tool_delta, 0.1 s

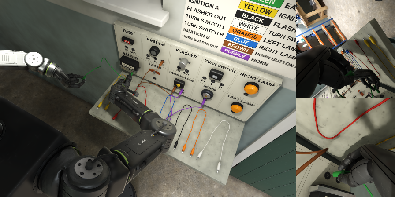R -103 792 644, 31 -2 95, -29 95 11, 3, tips 12 29 104, 20 45 105, 4 44 105, -9 36 47, -18 35 43. L -313 707 558, 81 39 43, -33 -30 90, 7, tips 13 -28 105, 20 -48 105, 5 -48 105, -9 -35 47, -18 -35 43. Base. Camera 868, -1 84 54, 100 1 0

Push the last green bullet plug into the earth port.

R500501500500500500497t499508497i499497499m500495497r500500500l500500500 L500500500500500500493t500487496i499506498m500506497r500500500l500500500 B500500500
